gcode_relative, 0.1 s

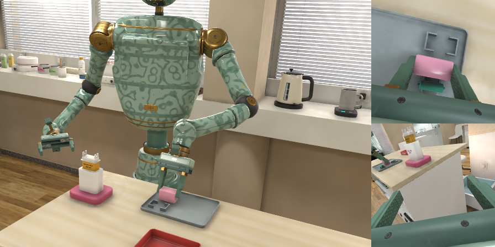R 261 -364 46, 84 54 -9, 53 -84 -4, 110. L 490 148 40, 47 -14 -87, -29 -96 0, 57. Base. Camera 1448 301 563, -95 -11 -28, -13 99 6

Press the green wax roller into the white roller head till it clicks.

T1 G91 G1 X6.8 Y18.1 Z4.1 A-2.0 B1.4 C1.2 S102.0
T2 G91 G1 X3.7 Y11.8 Z12.8 A0.0 B0.0 C0.0 S47.1
